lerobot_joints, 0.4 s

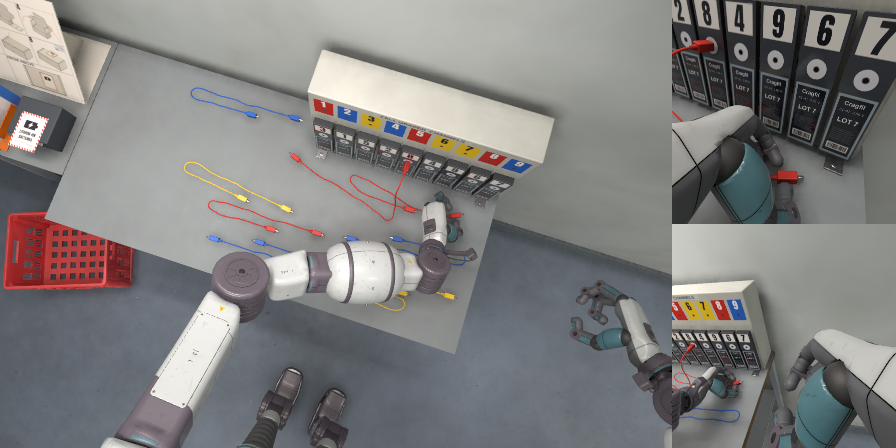R joints 63 76 -66 97 109 -40 16, 652 -404 263, -8 59 -80, 100 5 -7, 13, tips 24 34 133, 26 82 135, 9 54 93. L joints 62 9 -89 69 5 -65 143, 799 -128 -1, 44 -42 -79, -69 -73 0, 13, tips 25 -35 133, 26 -82 135, 9 -54 93. Torso joints 567. Base. Camera 463 57 1286, 14 7 -99, 43 -90 -1
{"right_j1.pos": 62.9, "right_j2.pos": 76.3, "right_j3.pos": -66.2, "right_j4.pos": 96.6, "right_j5.pos": 108.5, "right_j6.pos": -40.2, "right_j7.pos": 15.6, "right_grip.pos": 11, "right_thumb_x.pos": 24.3, "right_thumb_y.pos": 34.3, "right_thumb_z.pos": 132.9, "right_index_x.pos": 25.9, "right_index_y.pos": 81.7, "right_index_z.pos": 135.1, "right_middle_x.pos": 8.7, "right_middle_y.pos": 54.4, "right_middle_z.pos": 92.6, "left_j1.pos": 61.9, "left_j2.pos": 9.2, "left_j3.pos": -88.7, "left_j4.pos": 68.6, "left_j5.pos": 5.0, "left_j6.pos": -65.5, "left_j7.pos": 142.9, "left_grip.pos": 11, "left_thumb_x.pos": 25.1, "left_thumb_y.pos": -34.6, "left_thumb_z.pos": 132.9, "left_index_x.pos": 25.8, "left_index_y.pos": -81.6, "left_index_z.pos": 135.0, "left_middle_x.pos": 8.9, "left_middle_y.pos": -54.1, "left_middle_z.pos": 92.7, "t1.pos": 566.8, "forward.pos": 0.0, "left.pos": 0.0, "turn_left.pos": 0.0}

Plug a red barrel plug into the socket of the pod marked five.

{"right_j1.pos": 63.0, "right_j2.pos": 76.2, "right_j3.pos": -66.2, "right_j4.pos": 96.5, "right_j5.pos": 108.5, "right_j6.pos": -40.3, "right_j7.pos": 15.6, "right_grip.pos": 11, "right_thumb_x.pos": 24.3, "right_thumb_y.pos": 33.8, "right_thumb_z.pos": 133.0, "right_index_x.pos": 25.9, "right_index_y.pos": 81.8, "right_index_z.pos": 135.1, "right_middle_x.pos": 8.7, "right_middle_y.pos": 54.3, "right_middle_z.pos": 91.9, "left_j1.pos": 61.9, "left_j2.pos": 9.1, "left_j3.pos": -88.8, "left_j4.pos": 68.3, "left_j5.pos": 4.8, "left_j6.pos": -65.5, "left_j7.pos": 143.0, "left_grip.pos": 6, "left_thumb_x.pos": 24.1, "left_thumb_y.pos": -38.7, "left_thumb_z.pos": 132.8, "left_index_x.pos": 26.8, "left_index_y.pos": -77.6, "left_index_z.pos": 134.9, "left_middle_x.pos": 8.9, "left_middle_y.pos": -54.5, "left_middle_z.pos": 92.4, "t1.pos": 566.4, "forward.pos": 0.2, "left.pos": 0.0, "turn_left.pos": 0.0}
